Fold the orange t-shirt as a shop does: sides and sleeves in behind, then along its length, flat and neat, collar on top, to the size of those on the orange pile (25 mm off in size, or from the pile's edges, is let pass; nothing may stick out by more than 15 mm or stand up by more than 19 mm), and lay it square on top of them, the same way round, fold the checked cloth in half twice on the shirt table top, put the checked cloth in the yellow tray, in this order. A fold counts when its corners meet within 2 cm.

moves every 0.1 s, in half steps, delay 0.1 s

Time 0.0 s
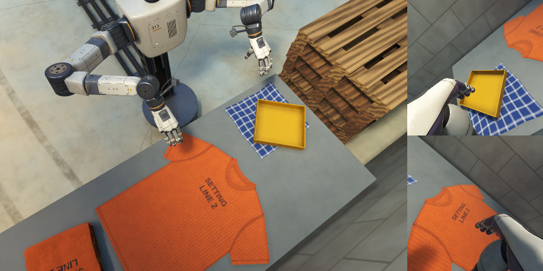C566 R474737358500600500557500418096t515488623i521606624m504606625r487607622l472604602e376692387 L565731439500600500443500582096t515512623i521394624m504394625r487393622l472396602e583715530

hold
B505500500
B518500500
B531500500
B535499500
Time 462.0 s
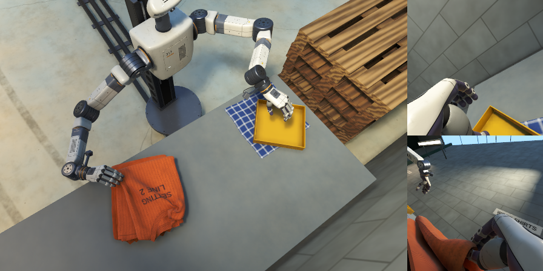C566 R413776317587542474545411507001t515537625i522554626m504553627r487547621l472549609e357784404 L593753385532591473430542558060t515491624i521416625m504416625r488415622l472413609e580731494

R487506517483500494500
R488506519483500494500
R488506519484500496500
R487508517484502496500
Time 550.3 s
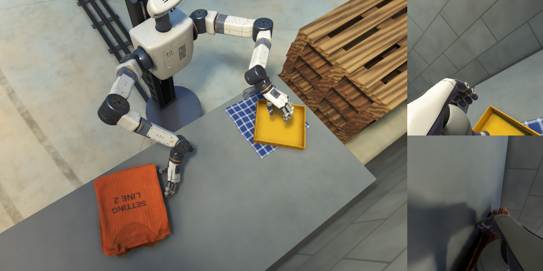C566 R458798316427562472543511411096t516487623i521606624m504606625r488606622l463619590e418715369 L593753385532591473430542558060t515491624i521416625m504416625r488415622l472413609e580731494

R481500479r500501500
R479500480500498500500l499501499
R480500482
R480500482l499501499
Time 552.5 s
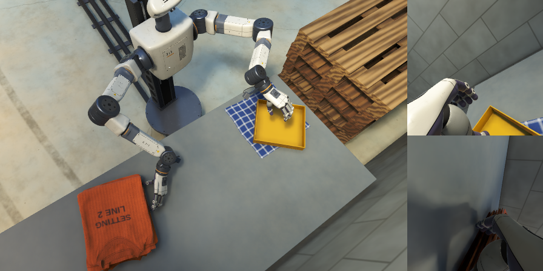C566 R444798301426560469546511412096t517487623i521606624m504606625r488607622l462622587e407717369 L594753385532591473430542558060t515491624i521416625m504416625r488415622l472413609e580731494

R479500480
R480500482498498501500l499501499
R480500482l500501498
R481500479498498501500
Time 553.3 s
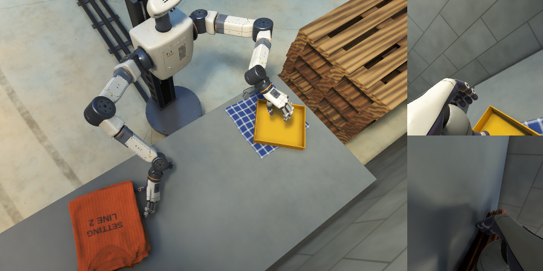C566 R436798293426559467547511413096t517487623i521606624m504606625r488607622l463622587e403719369 L593753385532591473430542558060t515491624i521416625m504416625r488415622l472413609e580731494

R484500484
R487500487t498501501l500501498
R490500492498498501500
R494500494
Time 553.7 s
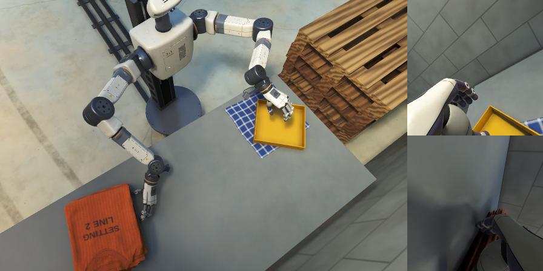C566 R433798290426559467548511413096t516487623i521606624m504606625r488607622l462623586e402720369 L593753385532591473430542558060t515491624i521416625m504416625r488415622l472413609e580731494

Rl500501499
Rt499501500
hold
hold
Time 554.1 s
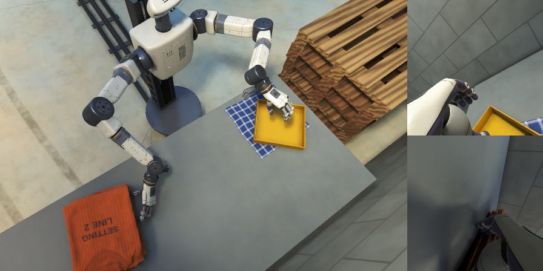C566 R432798289426558466548511413096t516487623i521606624m504606625r488607622l462622587e401720369 L593753385532591473430542558060t515491624i521416625m504416625r488415622l472413609e580731494

R496502498l499501499
R491502493
R489502490l499501498
R486500488
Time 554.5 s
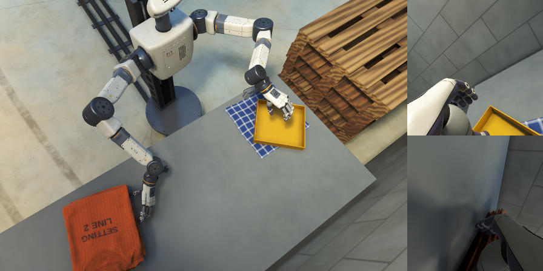C566 R431798289426558466548511413096t516487622i521606624m504606625r488607622l462623586e401720369 L593753385532591473430542558060t515491624i521416625m504416625r488415622l472413609e580731494

R483500482500498500500
R479500480t499502501l500501498
R478502478l500501498
R479500480498498501500
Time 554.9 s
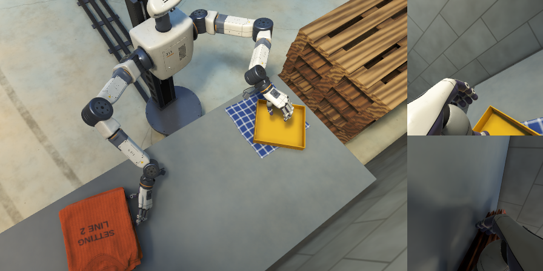C566 R428798285426558466549511413096t516487623i521606624m504606625r488607622l462622588e400721369 L593753385532591473430542558060t515491624i521416625m504416625r488415622l472413609e580731494

R479500480l500501499
R479500480500498500500t499501500
R479500480500498500500
R479502480l499501499
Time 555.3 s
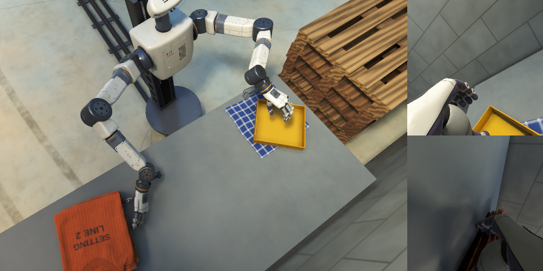C566 R424798281426557465549511414096t516487623i521606624m504606625r488607622l462622587e398722369 L593753385532591473430542558060t515491624i521416625m504416625r488415622l472413609e580731494

R479502480498498501500l499501499
R479502480
R479500480l500501498
R479500480500498500500
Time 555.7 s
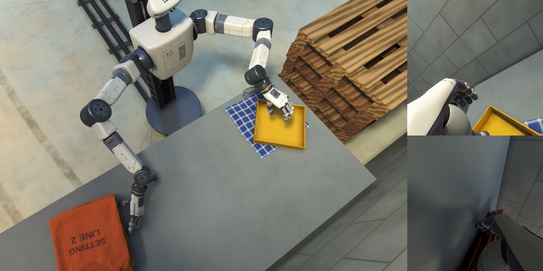C566 R420798277426557464550511414096t516487623i521606624m504606625r488607622l462623586e397723369 L593753385532591473430542558060t515491624i521416625m504416625r488415622l472413609e580731494

R479500480t500501501
R479500480498496501500l500501499
R478500478
R478500478t499501500
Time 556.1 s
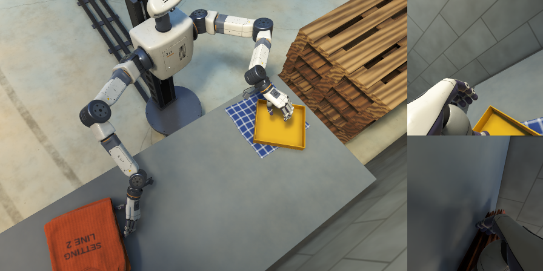C566 R416798273426556462551510415096t516487623i521606624m504606625r488607622l463622587e397724369 L593753385532591473430542558060t515491624i521416625m504416625r488415622l472413609e580731494

R479500480
R479500480500498500500l499501499
R479500480
R479500480498498501500l499501498
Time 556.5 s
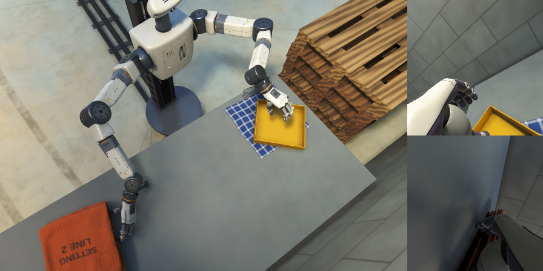C566 R411798269426556462552511415096t517487623i521606624m504606625r488607622l462623586e396726369 L593753385532591473430542558060t515491624i521416625m504416625r488415622l472413609e580731494

R481500479498498501500
R481500479
R481500479500498500500l500501498
R479500480l500501498
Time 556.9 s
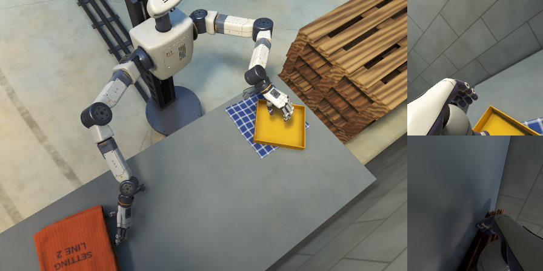C566 R408798265426555461553510416096t516487623i521606624m504606625r488607622l462622587e397727368 L593753385532591473430542558060t515491624i521416625m504416625r488415622l472413609e580731494

R479500480498498501500r500499500
R479500480498498501500l500501499
R479500480r499500500
R479500480500498500500
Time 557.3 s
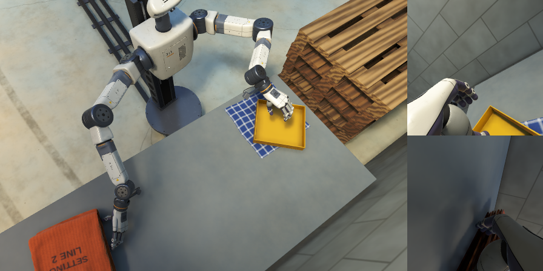C566 R403798261427555460553510416096t516487623i521606624m504606625r488606622l463621588e397729367 L593753385532591473430542558060t515491624i521416625m504416625r488415622l472413609e580731494

R478500478r499502499l499501499
R479502480l499501499e518506494
R483502482e528498493
R486500485498498501500l500501498e535490493
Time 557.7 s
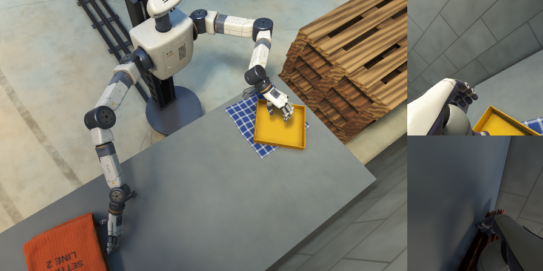C566 R399798257427555460554511416096t516487623i521606624m504606625r488607621l462623586e399731367 L593753385532591473430542558060t515491624i521416625m504416625r488415622l472413609e580731494

R488500488r500500501e538488494
R490498492e537488496
Rr500499500l500501498e525492499
Rl499501499
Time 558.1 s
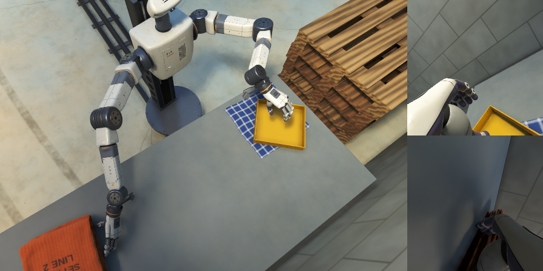C566 R397798255427554459555510417096t516487623i521606624m504606625r488607622l462622587e407729365 L593753385532591473430542558060t515491624i521416625m504416625r488415622l472413609e580731494

Rr499500500
Rr499501500
Rt499500500l500501498
R499500498r499500500
hold
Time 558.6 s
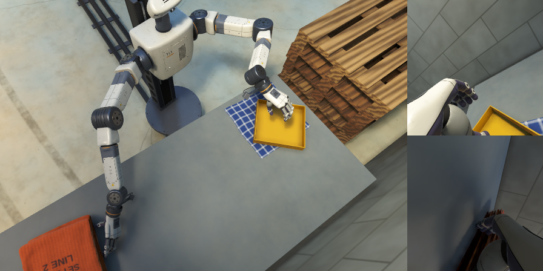C566 R397798255427554459555510417096t516488623i521606624m504606625r488607622l462623586e408728365 L593753385532591473430542558060t515491624i521416625m504416625r488415622l472413609e580731494

Rl500501499
Rt499501500
hold
hold
R505498504t499518502i500489501m500487500r499488500l509479517 L507500508501504502500t500495500i500505500m500505500r500510500l500510500
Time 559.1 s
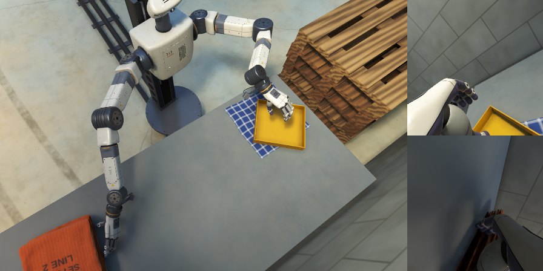C566 R397798254427554459555510417096t516487622i521606624m504606625r488607622l462622587e408729365 L593753385532591473430542558060t515491624i521416625m504416625r488415622l472413609e580731494

R513494511t499519502l510473520 L516502516504510502500
R525488518t499517501i500486500m500487500r500489500 L527504526505516504500t500495500i500505500m500505500r500505500l500504500
R532484523t500511500i500489500m500488500r500489500 L535504532506520506500t500496500i500505500m500505500r500503500l500502500
R539478530501500497500t500509500i500488500m500488500r500488500l501494503 L543508542509526507500t500496500i500505500m500505500
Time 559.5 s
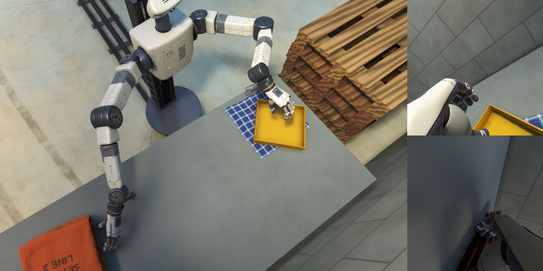C566 R399797256427554459555510417074t515504624i521594625m504594625r487595622l471599605e408726366 L596753388529592473433540563051t515487624i521420625m504420625r488424622l472422609e582732498

R543474537502500496500t500508500i500487500m500488500r500489500l501485503 L550510549511530507500t500496500m500504500e518508566
R544468544503498494500t500507500i500488500m500488500r500488500l500481503 L554512552511532507500t500499500i500501500m500501500e514506564
R544464546505498492500t500507500i500495500m500495500r500495500l500485501 L554514552511534507500t500493499i500503499m500502499
R542460547506500490500t500502500i500496500m500495500r500495500l500496500 L550520549511534507500t500498500i500501500m500501500
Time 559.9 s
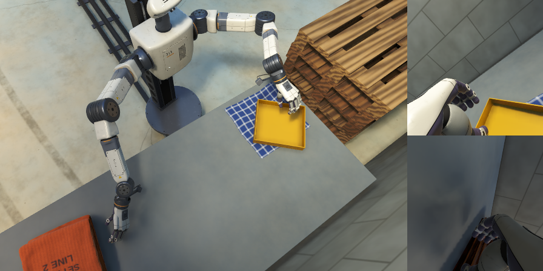C566 R408792263429556458556510417049t515514624i521578625m504579625r488582622l473583609e406717369 L605755397519595475446532578043t515483624i521425625m504425625r488425622l472423609e585734510

R540456548506500487500t500502500r500496500l500499500 L549520548513534506500t500495500i500503500m500502500
R537454550507498484500m500499500e474448531 L546524547513534506500t500501501i500499501m500500501
R536450553508498482500t500509499i500494500m500498500 L546524547512534505500
R541446557508498479500t500503500i500498500m500499500 L543528545514534504500m500499500
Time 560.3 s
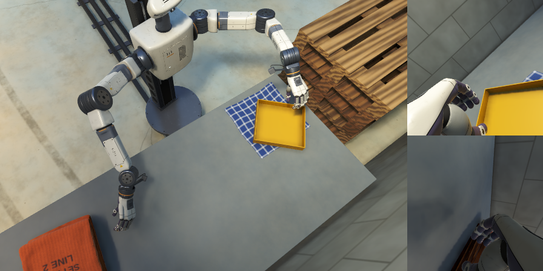C566 R416783274434564460557508418042t515518624i521574625m504575625r488576622l472578609e401706375 L615760407509598480465522591037t515479624i521427625m504426625r488425622l472423609e586737518

R543444561510496478500t500509498i500495499m500497499 L542532543514534504500
R545444560510494478500t500497500i500503500m500501500 L536536537514532504500
R546444559511496475500m500501500 L532536535513530502500
R549444559512494472500 L526536529512528500500
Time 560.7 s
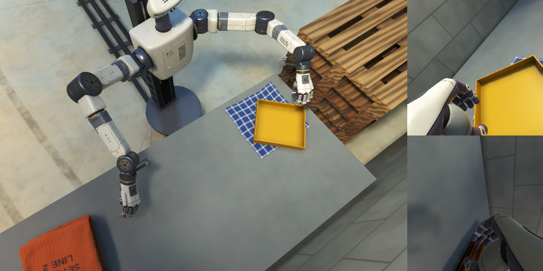C566 R425772286446575462561504421032t515525623i521570625m504573624r488575622l472577610e393698383 L623766416502599487486513598040t515480625i521426626m504426625r488425622l472423609e587741518

R551446558512492472500e465480535 L521536524509524499500
R552448557511492475500e467486531 L516540519509522499500
R556450555511492475500e469494526 L514538515509520499500
R550458549511494475500e469502518 L511534510509516499500
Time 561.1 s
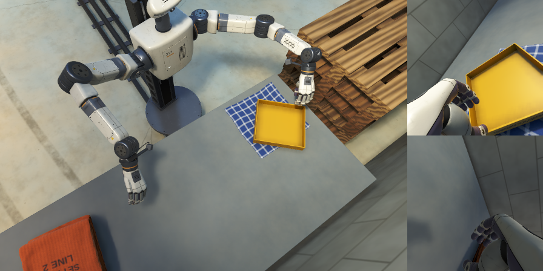C566 R436761298463586466565498424039t515520624i521574625m504574625r488575622l472577610e385693390 L627774422500600494504506600040t515480625i521426626m504426625r488425622l472423609e586744514

R540464539508494479500e476502514 L509528507507514500500
R529474529507496484500 L506522506504510500500
R521482520505496488500 L503516505504508500500
R513492513
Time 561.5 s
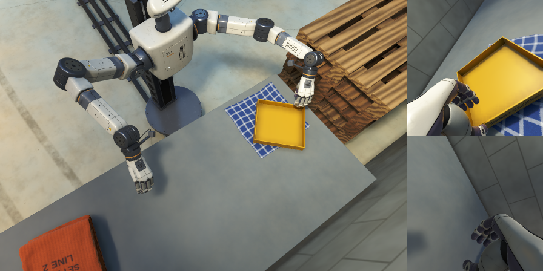C566 R445754307477593470567492426039t515520624i521574625m504574625r488575622l472577610e380693394 L629780424500600499515501599040t515480625i521426626m504426625r488425622l472423609e586745510

R505496504
L500500500
hold
R500500500
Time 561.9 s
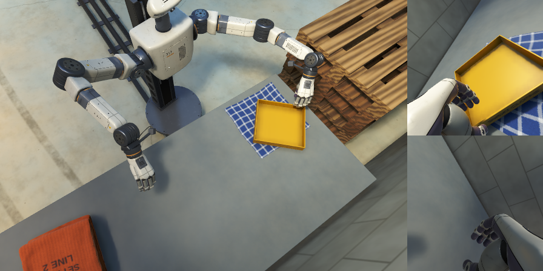C566 R447753308481594471568491427039t515520624i521574625m504574625r488575622l472577610e379694394 L629781424500600500516500599040t515480625i521426626m504426625r488425622l472423609e586745509

hold
R496498500
R490496499501502497500
R484494496500504496500
R477492493499504494500
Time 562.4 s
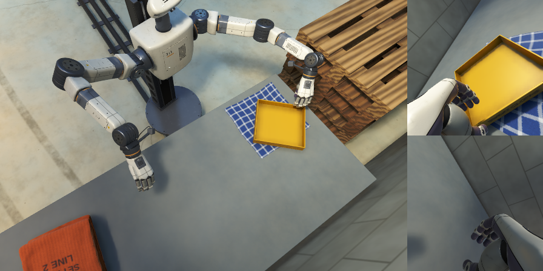C566 R446752308481594471567491426039t515520624i521574625m504574625r488575622l472577610e378694394 L630781425500600500516500599040t515480625i521426626m504426625r488425622l472423609e586745509

R471488494499504491500
R466488494498506489500e460530507
R464490494499508487500e456536508
R463492492498506485500e456542508
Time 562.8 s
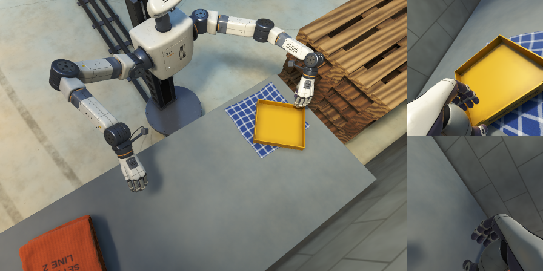C566 R440750307486595471563486424039t515520624i521574625m504574625r488575622l472577610e372698396 L630781425500600500516500599040t515480625i521426626m504426625r488425622l472423609e586746509

R463494492500506484500e456546508
R466496494500506481500e455554506
R471498494500504481500e457560502
R479504496501502478500e462568499
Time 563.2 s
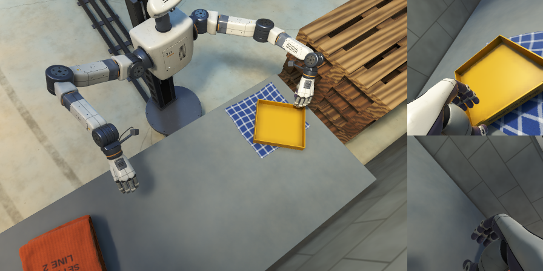C566 R433749306497596471558478421039t515520624i521574625m504574625r488575622l472577610e363708397 L630781425500600500516500599040t515480625i521426626m504426625r488425622l472423609e586745509

R488510495501502478500e470574492
R500516496503500477500e477582485
R517522497506498475500e486586480
R534534499511494475500e499592470
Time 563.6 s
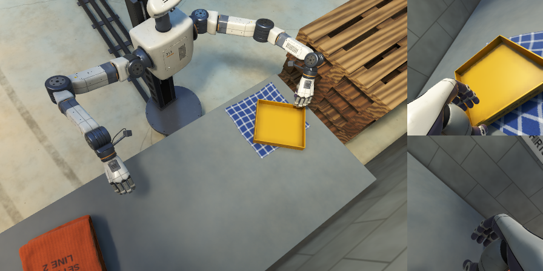C566 R432751305512595473553470421039t515520624i521574625m504574625r488575622l472577610e356723396 L629781425500600500516500599040t515480625i521426626m504426625r488425622l472423609e586745509

R557546501514492476500e513598460
R584556504519488477500e533596450
R612564513523484480500e553592441
R638566525527480482500e568584439
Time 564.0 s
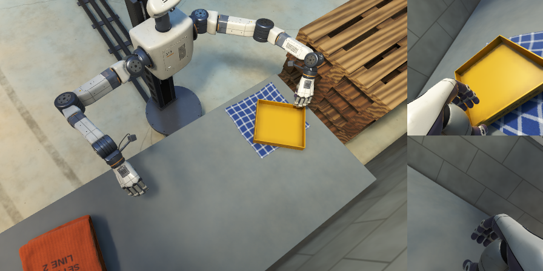C566 R446761306530594485553470421039t515520624i521574625m504574625r488575622l472577610e359742388 L629781425500600500516500599040t515480625i521426626m504426625r488425622l472423609e586745509

R661560540526476485500e589566434
R674544555524472490500e600550437
R680528568520470495500e611532439
R679514582514468501500e616514445
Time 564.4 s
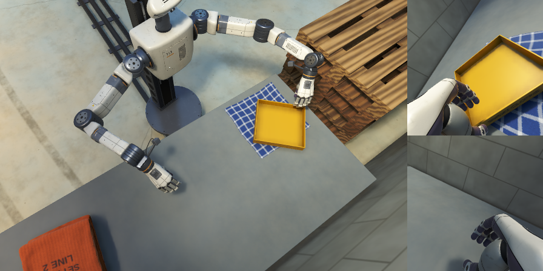C566 R479772316539592508565479427039t515520624i521574625m504574625r488575622l472577610e376756375 L629781424500600500516500599040t515480625i521426626m504426625r488425622l472423609e586746509

R673500593509468504500e625502452
R663488599505468509500e625486461
R649480603500470512500e622470470
R635476606494470513500e615454478 L500500500
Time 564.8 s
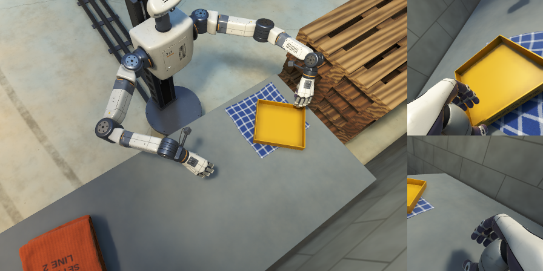C566 R513771336531592522581487442039t515520624i521574625m504574625r488575622l472577610e401757366 L630781424500600500516500599040t515480625i521426626m504426625r488425622l472423609e586745509

R617474603489474513500e607446488
R599472597486476515500e600444497
R584474592484478516500e594440505
R571476586484482516500e581440510
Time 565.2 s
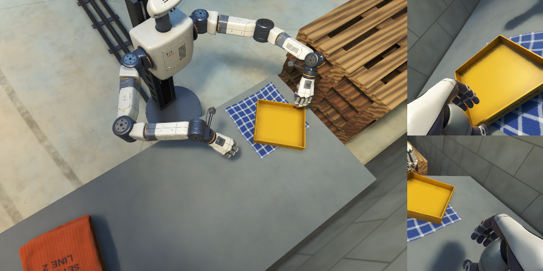C566 R536766356517597519591492459039t515520624i521574625m504574625r488575622l472577610e424747363 L630781424500600500516500599040t515480625i521426626m504426625r488425622l472423609e586745509

R559480572483486515500e569444515
R547480560484488512500e561448517
R538484552483490510500e548454518
R528486544485492509500e541460518
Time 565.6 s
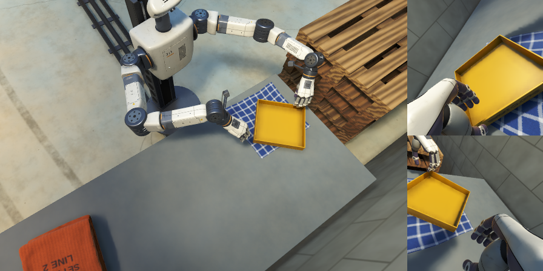C566 R547762370506599509595497469039t515520624i521574625m504574625r488575622l472577610e439735366 L630781424500600500516500599040t515480625i521426626m504426625r488425622l472423609e586745509

R522490533488494507500e532466516
R517492525491496505500e526476513
R509494515495498503500e517484509
R504498507
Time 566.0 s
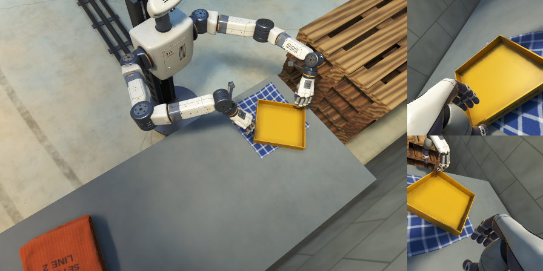C566 R551760377501600501596500473039t515520624i521574625m504574625r488575622l472577610e446728369 L630781425500600500516500599040t515480625i521426626m504426625r488425622l472423609e586745509

R501500502498500501500
hold
hold
R505504501
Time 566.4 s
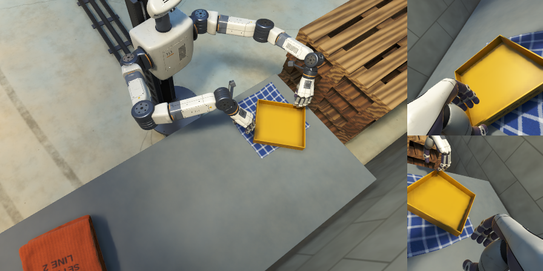C566 R551760377500600500596500473039t515520624i521574625m504574625r488575622l472577610e447727370 L630781424500600500516500599040t515480625i521426626m504426625r488425622l472423609e586746509

R512508505500498500500
R518514508 L500502500
R525518511500496500500
R531524514500496500500 L500504500
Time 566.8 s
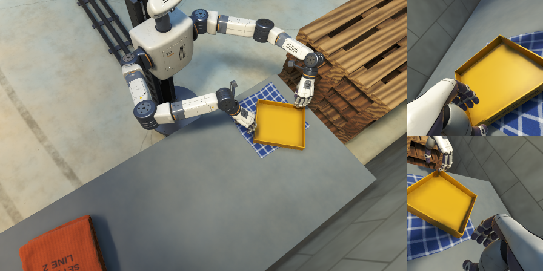C566 R554762378500600500597500474039t515520624i521574625m504574625r488575622l472577610e449728370 L630781424500600500516500599040t515480625i521426626m504426625r488425622l472423609e586746509

R536528518500494500500
R539530519500494500500 L500504500
R541528518500494500500
R541530518500494500500 L501502502
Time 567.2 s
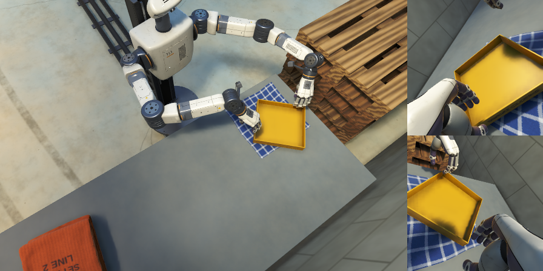C566 R561768382500600500598500478039t515520624i521574625m504574625r488575622l472577610e456730372 L630782424500600500516500599040t515480625i521426626m504426625r488425622l472423609e586746509

R539530519e535512516 L500502500
R538530517499496498500e532512516 L500504500
R538532517499496498500e531514517 L500506500
R533538513500496500500e528518516 L500508500
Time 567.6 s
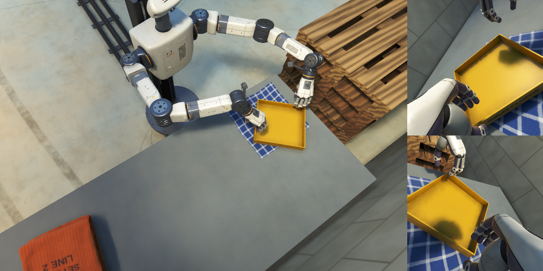C566 R569774385500600500598500482039t515520624i521574625m504574625r488575622l472577610e463733376 L630782425500600500516500599040t515480625i521426626m504426625r488425622l472423609e586746509

R529542513500496500500 L502510499
R521546508 L500518500
R512548505 L500526500
R505552501 L500534500
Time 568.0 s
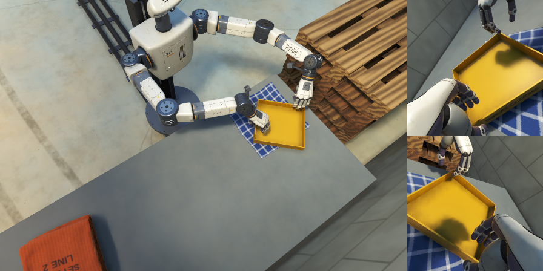C566 R575782388500600500599500484039t515520624i521574625m504574625r488575622l472577610e469737379 L630785425500600500516500599040t515480625i521426626m504426625r488425622l472423609e586747509

R503552501 L500538500
R503546501 L500540500
R500538500 L500534500e498510508
R500528500 L500526500499500498500
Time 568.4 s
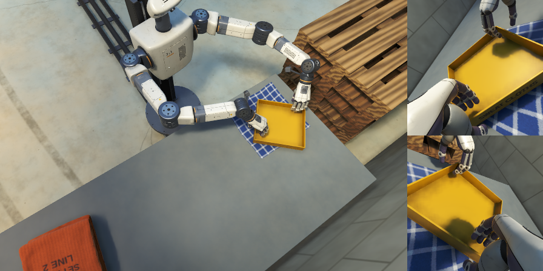C566 R575792388500600500599500484039t515520624i521574625m504574625r488575622l472577610e469743379 L630793424500600500516500599040t515480625i521426626m504426625r488425622l472423609e586751510

R500520500 L500518500
R500510500
hold
hold
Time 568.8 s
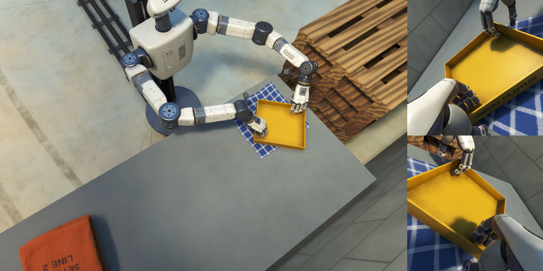C566 R575796388500600500599500484039t515520624i521574625m504574625r488575622l472577610e470745379 L630796424501600500516500599040t515480625i521426626m504426625r488425622l472423609e586752511

L500500500
hold
Rt500504500i500495500m500496500r500494500l500496500 Lt500494500i500506500m500505500r500505500l500504500
hold
Ri500495500m500496500l500496500 Lt500494500i500506500m500505500r500505500l500504500
Rt500503500i500495500m500496500r500494500l500496500 Lt500494500i500506500m500505500r500506500l500505500
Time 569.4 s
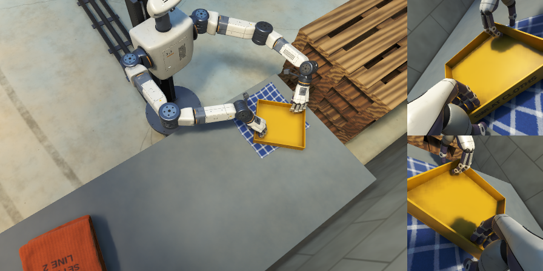C566 R575796388500600500599500484032t515523624i521570625m504571625r488570622l472574610e469745379 L630796424501600500516500599030t515476625i521431626m504430625r488429622l472426609e586752511

Rt500503500i500495500m500496500r500494500l500495500 Lt500495500i500506500m500505500r500506500l500505500
Ri500495500m500496500r500494500l500495500 Lt500495500i500507500m500505500r500506500l500505500
Rt500503500i500495500m500496500r500494500l500494500 Lt500495500i500507500m500505500r500506500l501506500
Rt500503500i500495500m500496500r500494500l500494500 Lt499495500i500507500m500505500r500506500l501506500
